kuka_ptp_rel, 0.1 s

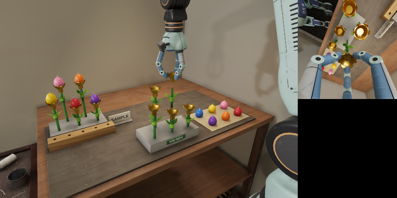R joints 25 2 101 4 68 -3, 375 -166 250, 0 0 -100, 92 -38 0, 32, tips 0 -24 146, 20 12 146, -21 12 146. Torso joints 239. Base. Camera 31 407 452, 57 -71 -41, -79 -62 -2

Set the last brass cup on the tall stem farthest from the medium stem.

PTP_REL {A1 -0.02, A2 0.20, A3 0.65, A4 0.02, A5 -0.85, A6 -0.05}
GRIP(17.5)
